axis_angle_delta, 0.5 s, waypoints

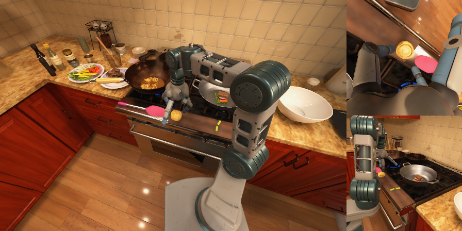R 487 131 1017, 0 0 -100, 51 86 0, 68, tips 0 -43 157, 124 0 138, 0 44 158, -124 0 138. Base. Camera 16 161 1530, 63 -2 -78, -3 -100 0

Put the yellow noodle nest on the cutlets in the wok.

position: -0.6 0.0 -4.7; gripper: 6.8; thumb: 0.0 0.0 0.0; index: 0.0 0.0 0.0; middle: 0.0 0.0 0.0; ring: 0.0 0.0 0.0
base: 0.0 0.0 0.0
